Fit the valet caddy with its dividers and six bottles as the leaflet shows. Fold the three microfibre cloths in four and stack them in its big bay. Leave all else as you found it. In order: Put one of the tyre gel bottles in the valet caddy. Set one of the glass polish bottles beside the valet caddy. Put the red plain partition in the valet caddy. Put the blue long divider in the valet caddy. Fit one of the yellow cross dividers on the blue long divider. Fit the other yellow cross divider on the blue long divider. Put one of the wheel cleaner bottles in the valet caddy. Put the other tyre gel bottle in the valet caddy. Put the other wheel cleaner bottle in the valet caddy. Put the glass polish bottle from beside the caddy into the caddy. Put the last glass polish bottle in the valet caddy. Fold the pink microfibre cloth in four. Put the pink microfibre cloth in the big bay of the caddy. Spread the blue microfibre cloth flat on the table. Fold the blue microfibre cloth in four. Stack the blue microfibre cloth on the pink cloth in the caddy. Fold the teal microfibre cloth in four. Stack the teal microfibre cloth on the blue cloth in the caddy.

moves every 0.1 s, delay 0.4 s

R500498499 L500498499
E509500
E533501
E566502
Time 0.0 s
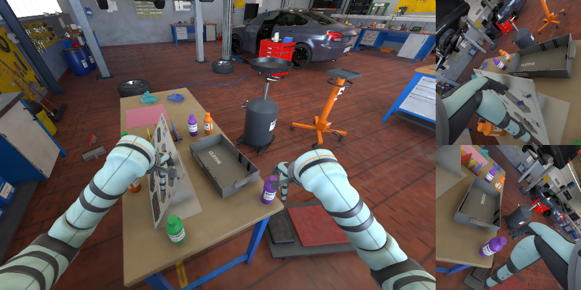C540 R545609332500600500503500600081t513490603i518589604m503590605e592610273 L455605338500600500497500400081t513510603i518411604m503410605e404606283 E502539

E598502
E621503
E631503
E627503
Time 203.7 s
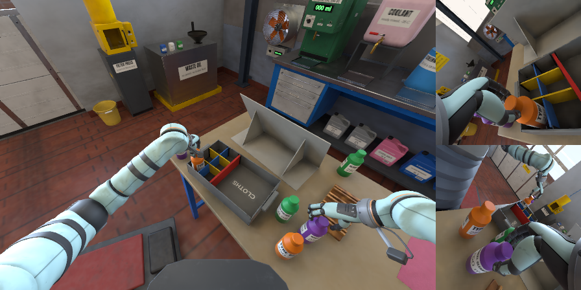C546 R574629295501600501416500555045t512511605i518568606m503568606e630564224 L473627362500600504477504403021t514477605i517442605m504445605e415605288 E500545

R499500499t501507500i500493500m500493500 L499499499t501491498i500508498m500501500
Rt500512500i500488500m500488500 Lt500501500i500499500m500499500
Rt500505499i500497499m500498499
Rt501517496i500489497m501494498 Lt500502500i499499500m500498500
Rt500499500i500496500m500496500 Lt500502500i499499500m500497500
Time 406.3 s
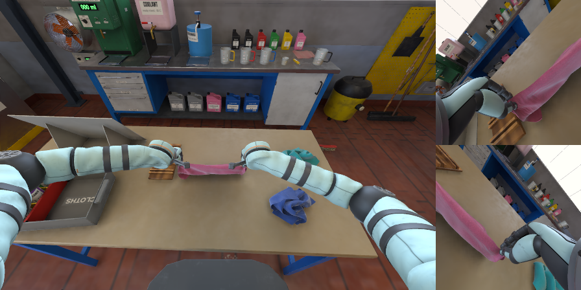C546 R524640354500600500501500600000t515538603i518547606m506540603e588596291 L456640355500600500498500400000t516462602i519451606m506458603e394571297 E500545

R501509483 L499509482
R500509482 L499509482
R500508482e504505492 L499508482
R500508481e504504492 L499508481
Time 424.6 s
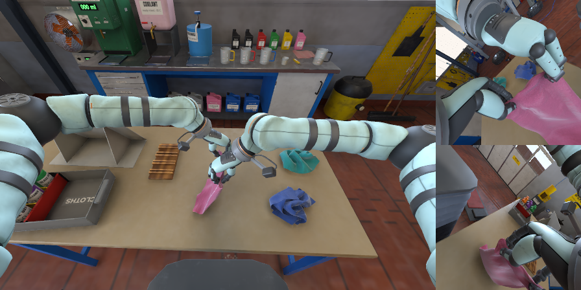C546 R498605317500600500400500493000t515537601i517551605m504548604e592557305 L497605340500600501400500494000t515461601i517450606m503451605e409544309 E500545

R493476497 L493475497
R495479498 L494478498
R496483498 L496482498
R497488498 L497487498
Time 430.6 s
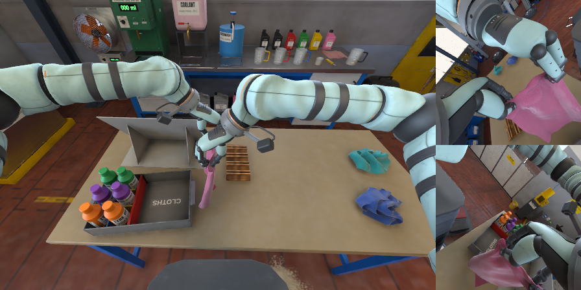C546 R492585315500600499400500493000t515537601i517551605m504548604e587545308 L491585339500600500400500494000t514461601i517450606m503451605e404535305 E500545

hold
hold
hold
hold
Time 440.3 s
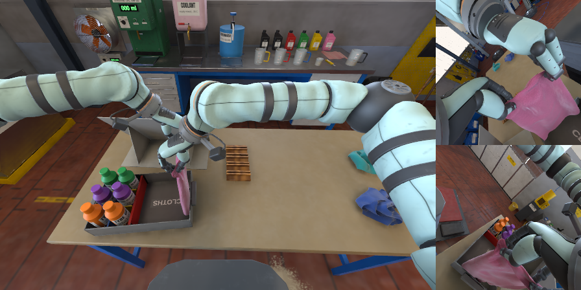C546 R472586312499600500400499492000t515537601i517551605m504548604e567542314 L470587336500600499400500493000t515461601i518450606m503451605e387537293 E500545

R520519498 L521517499500501500500
R519521498500501499500 L519520499
R518522497 L519521498
R517522497 L518521498
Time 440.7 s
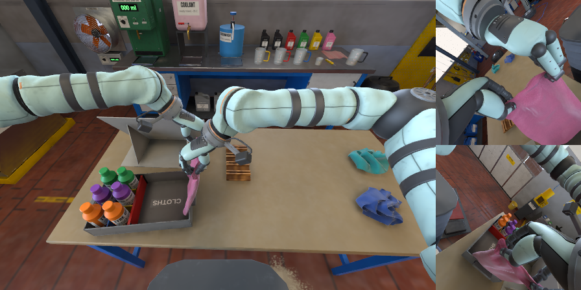C546 R484590312499600500400499494000t515537601i517551605m504548604e579545311 L482590336500600500400500494000t514461601i517450606m503451605e395537300 E500545

R518522497 L518522498
R518522497 L518521498501501500500
R517522497500501500500 L518521498e517511508
R517523498 L517522498
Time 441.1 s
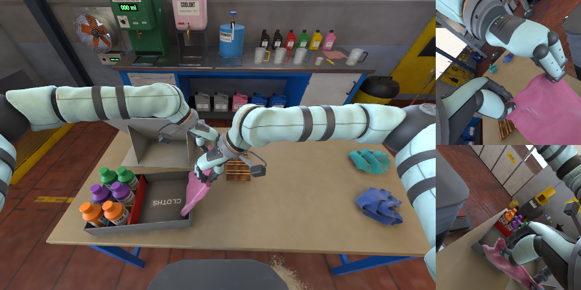C546 R493601312499600501400500494000t515537601i517551605m504548604e588552307 L491600336500600499400500495000t514461601i517450606m503451605e403544306 E500545

R517523498 L517521498
R517522498 L517521498
R517522498 L517522498
R516523497500501499500 L516522498500501500500
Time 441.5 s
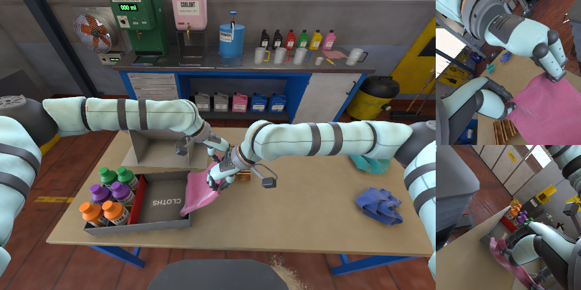C546 R499609312499600501400499495000t515537601i517551605m504548604e593557304 L498609335500600500400500496000t514461601i517450606m503451605e409548309 E500545

R516523498 L516521498
R516522498 L517521498
R517523498 L517522498
R517523498500501500500 L516521498
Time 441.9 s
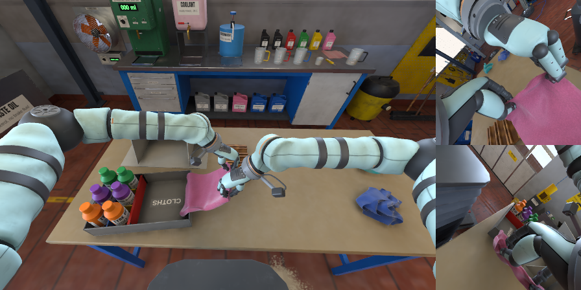C546 R507620311499600500400499496000t515537601i517551605m504548604e599563299 L506620335499600499400499496000t514461601i517450606m503451605e416554311 E500545

R516522498 L516521498
R516522498 L516521498
R516522498 L516522498501501500500
R516522498 L516522498e521517496
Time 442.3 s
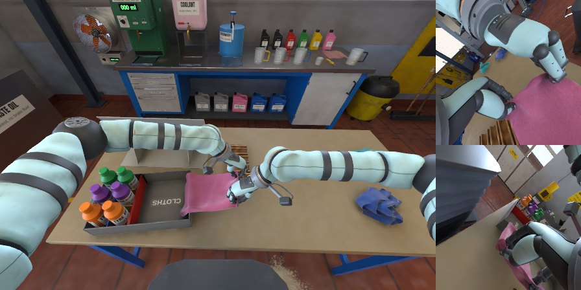C546 R514630311500600500400500496000t515537601i517551605m504548604e604568294 L513630335499600499400499497000t514461601i517450606m503451605e424562312 E500545

R516522498 L516521498e520515495
R516521498 L516521498e521517494
R516521498 L516521498e522518493
R515520498 L516520499e522518491
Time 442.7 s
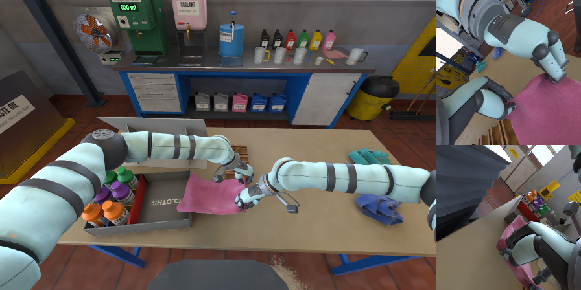C546 R522642311499600500400499497000t515537601i517551605m504548604e609574287 L522642334499600499400499498000t514461601i517450606m503451605e435571311 E500545

R514518498 L514519499e521517490
R512516499 L511516498
R509512498 L509512498
R506508498 L506508498
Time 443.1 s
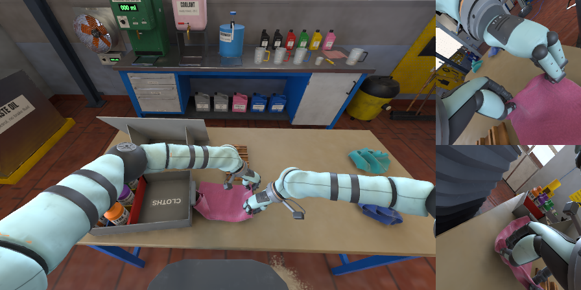C546 R529651311499600500400499497000t515537601i517551605m504548604e611577284 L528651334499600499400499498000t514461601i517450606m503451605e443577309 E500545

R503504499 L502503499
L500500499
hold
L499498499
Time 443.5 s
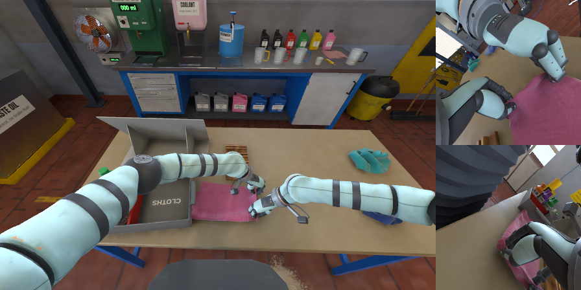C546 R534658310499600500400499497000t515537601i517551605m504548604e612580280 L534658334499600499400499498000t514461601i517450606m503451605e451583306 E500545

hold
hold
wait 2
R498498499 L498498499
L498498500
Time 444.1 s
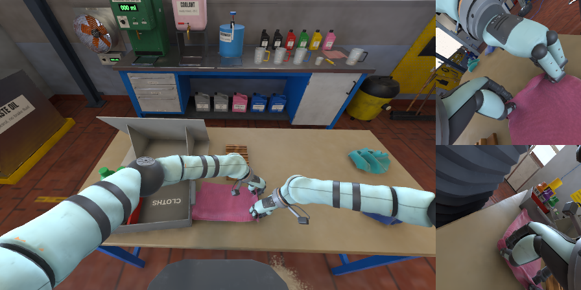C546 R535659310500600500400500497000t515537601i517551605m504548604e612580280 L534659334499600500400499498000t514461601i517450606m503451605e452584305 E500545

R498498499
L499498499
hold
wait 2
L499499499
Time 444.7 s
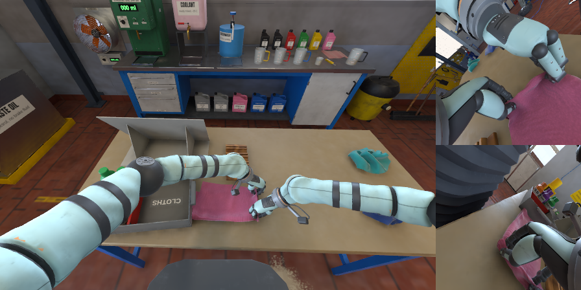C546 R534658311500600500400500497000t515537601i517551605m504548604e612580280 L534659334499600500400499498000t514461601i517450606m503451605e452584305 E500545

hold
L499500499
hold
L499499499
L499499499t503476486i499524488m501511495
L501500499t501488495i499516494m501507497
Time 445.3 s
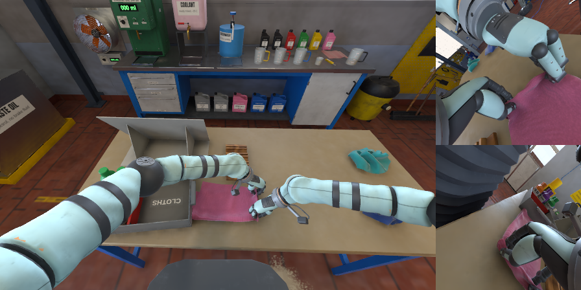C546 R534658311500600500400500497000t515537601i517551605m504548604e612580280 L534659334499600500400499498000t514461601i517450606m503451605e452585305 E500545

L502500499t499505502i500504499m501500500
L502499499t498511503i501500500m501498500
L501499500t498514503i501497499m501496500
L501500499t498512502m500496500
L502500499t500507501i500495500m500496500
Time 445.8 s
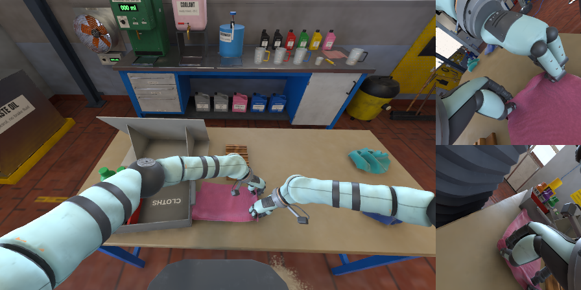C546 R534658311500600500400500497000t515537601i517551605m504548604e612580280 L534660334499600500400499498000t514461602i517450606m503451605e453585304 E500545

L502499499t500503500i500496500m500497500
L502499498t501502499i500495500m500496500
L501499499t500503499i500495500
L501499499t500503500i500495501m500496500
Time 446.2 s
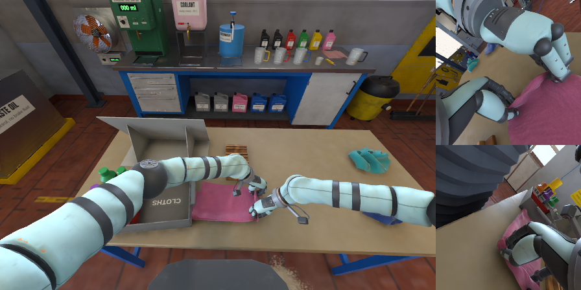C546 R534658310500600500400500497000t515537601i517551605m504548604e612580280 L535660334499600500400499498014t512474605i518448605m504447605e454586303 E500545

L502499499t500504500i499494500m500495500
L502499499t500505500i499492500m500494499
L502499499i499492500m500494500
L502499499t500504500i499492500m500496499
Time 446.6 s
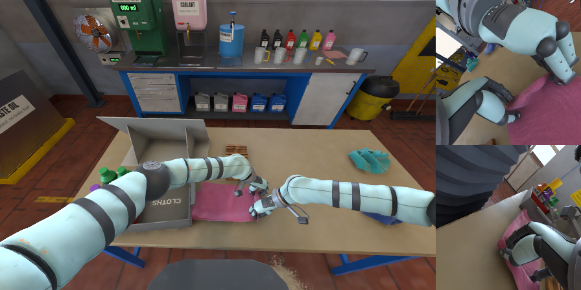C546 R534658310500600500400500497000t515537601i517551605m504548604e612580280 L537660334499600500400499498022t513478604i518443605m504443605e456586303 E500545

L502499499t500504500i499491500m500496500
L502499499t500506500i499489500m500495499
Ri499475487 L502499500i499489500
Rt503528483 L502499500t500505500i499488500m500496500
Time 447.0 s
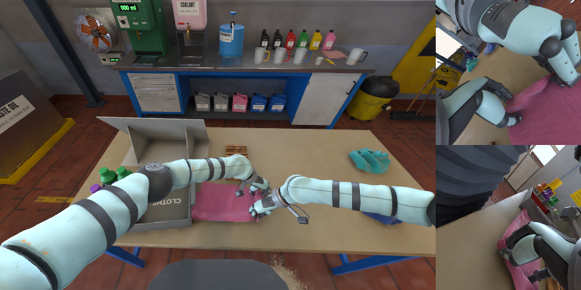C546 R534658311500600500400500497000t515537601i517551605m504548604e612580280 L538661334499600500400499498033t512483604i518438605m503436605e458587302 E500545

L502499499t500504500i500496500m500498500
Li500503500m500500501
L500499498
hold
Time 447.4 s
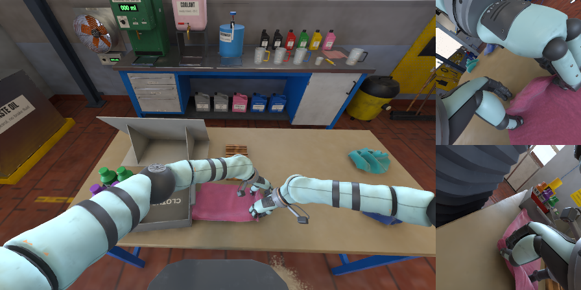C546 R534658311500600500400500497000t515537601i517550605m504548604e612580280 L539661334499600500400499498046t512488604i518430605m503430605e460587301 E500545

Lt501501500
hold
hold
L497499499
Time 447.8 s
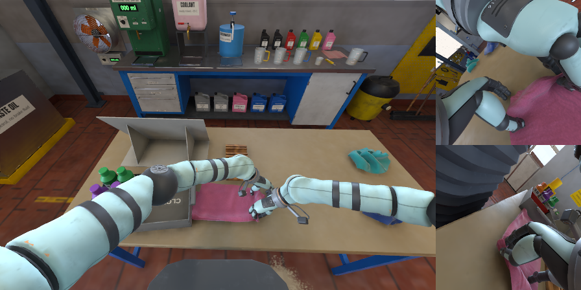C546 R534658310500600500400500497000t516537602i518550605m505548605e612580280 L540661334499600500400499498051t512492604i517428605m503429605e461587301 E500545

L496499498
L495499497
L494499498
L493499498
L494499498m500501499
L494499498
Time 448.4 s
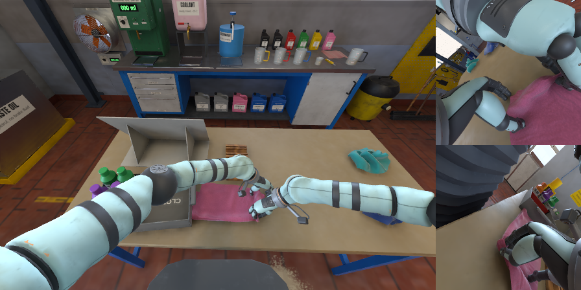C546 R534658311500600500400500497000t516537602i518551605m505548605e612580280 L540661334499600500400499498051t513492604i517429605m503429605e460587301 E500545

L494499498
L494499498m500500501
L494499498
L494499498
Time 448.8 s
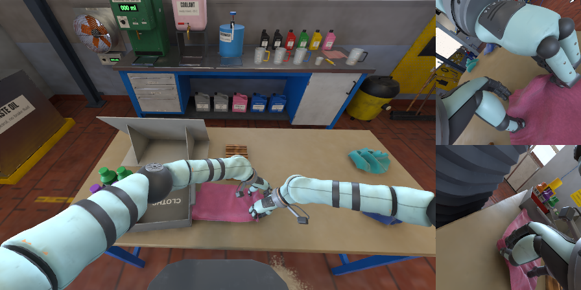C546 R534658311500600500400500497000t516537602i518551605m505548605e612580280 L537661333499600500400499498050t513492604i517429605m503430605e457587302 E500545

L494500498
L494499497
L494499497t500501501
L494499498
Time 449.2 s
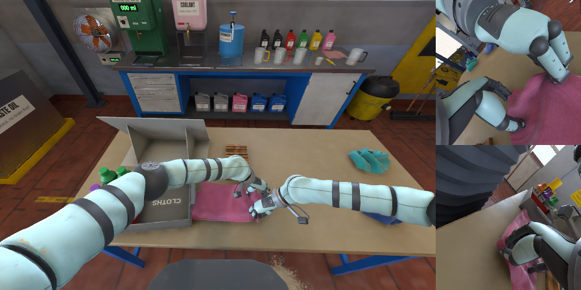C546 R534658311500600500400500497000t516537602i518550605m505548605e612580280 L536661333499600500400499498050t513492604i517429605m503430605e455587303 E500545

L494499498m500500499
hold
L497500499i500502501m500501500
Lt500494499i500506500m500503500
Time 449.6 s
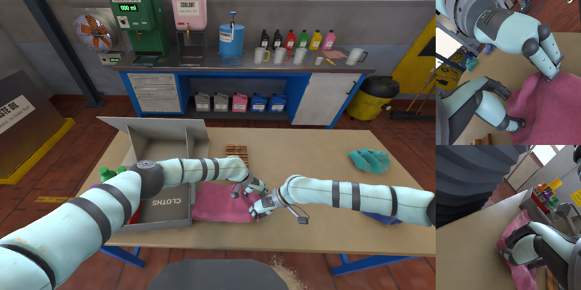C546 R534658311500600500400500497000t516537602i518550605m505548605e612580280 L534661333499600500400499498050t513492604i517429605m503429606e452586304 E500545

Lt501486498i500511499m500506499
L499500499500500499500t501480497i500514498m500508499
Lt501486498m500508500
Lt500494499i500505500m500506500
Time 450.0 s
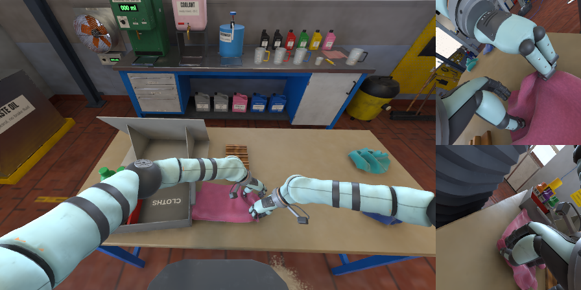C546 R534658311500600500400500497000t516537602i518550605m505548605e612580280 L532661332499600500400499498049t513491605i517429605m503430605e450586304 E500545

Lm500505500
Lt500502501m500504500
Lt500503501
hold
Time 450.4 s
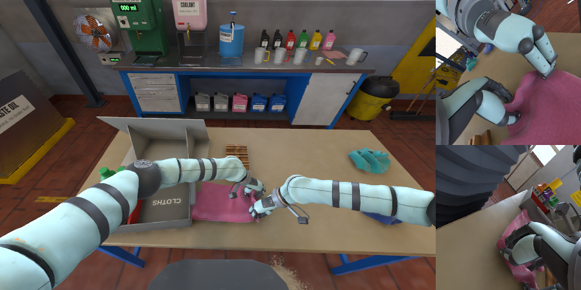C546 R534658311500600500400500497000t516537602i518551605m505548605e612580280 L532661332499600500400499498021t514475603i517444604m503439605e450587304 E500545

Lt500506501i501496501m500497501
Lt499511501i501491501m500492501
Lt499513501i500489500m500489500
Lt500513501i500492500m500492500
Lt500511501
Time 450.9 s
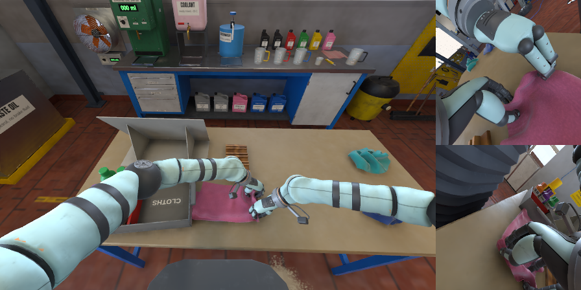C546 R534658311500600500400500497000t516537602i518551605m505548605e612580280 L532661332500600500400500498019t513476603i517444604m503443605e450587304 E500545

Lt500509500
hold
hold
L498500499
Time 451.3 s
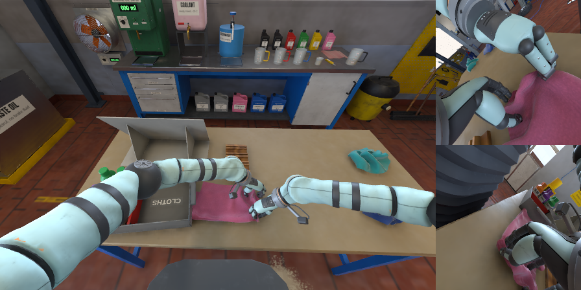C546 R534658311500600500400500497000t516537602i518551605m505548605e612580280 L532661332500600500400500498039t512485604i518434605m503433605e450586304 E500545

L498501499t500497500i500502500m500502500
Lt501489500i500506500m500503500
L497500499t502475496i500515497m500508498
L496501499t503462489i499523494m500513497
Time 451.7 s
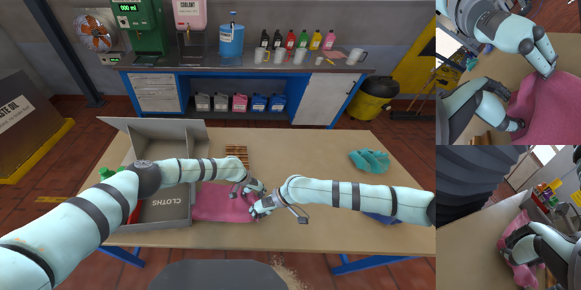C546 R534658311500600500400500497000t516537602i518550605m505548605e612580280 L532661332499600500400499498047t512492604i518432605m503432605e450586304 E500545

L497501499t504464486i499523492m500514496
L497499499t502478491i499515495m500512497
L497498498t501490497i500510498m500507500
L497499498t501495499i500507499m500502501
L496500499t500497500i501507499m500502501
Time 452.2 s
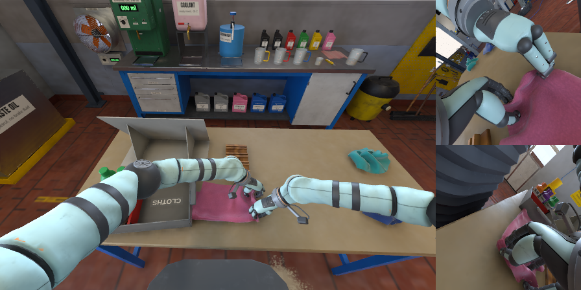C546 R534658311500600500400500497000t516537602i518551605m505548605e612580280 L532662333499600500400499498015t514471601i517447603m503440604e450587304 E500545

Lt500500501i500505500
L496501499
L495501499i500505499m500502500
Lt500495499i500507498m501503500
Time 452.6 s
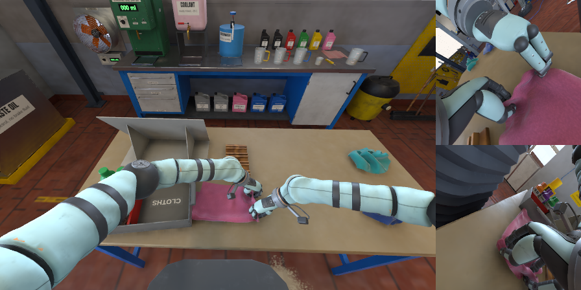C546 R534658310500600500400500497000t516537602i518551605m505548605e612580280 L531662332500600500400500498002t514464600i517450603m503449603e449587304 E500545

L496501499t501487495i500512496m501505499
L495501499t502481491i499517493m501507497
L495501499t503474485i499522489m500510495
L496501499i500522489m500510495
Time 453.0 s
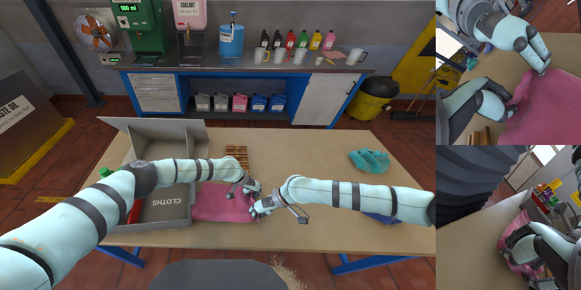C546 R534658311500600500400500497000t516537602i518551605m505548605e612580280 L530662332500600500400500498003t514466602i517450604m503450603e447587305 E500545

L496501499t504474484i501523489
L496501499t504473484m501510496
Li499524488
Lm500511495
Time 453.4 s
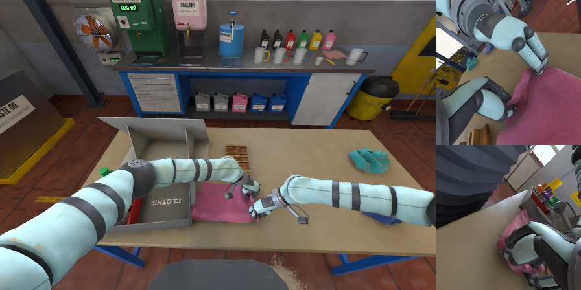C546 R534658311500600500400500497000t516537602i518550605m505548605e612580280 L529662332500600500400500498000t513465602i515451604m504452603e446587305 E500545

L498500498i498524488
Lt503472483
Lm501511495
Lt503471483
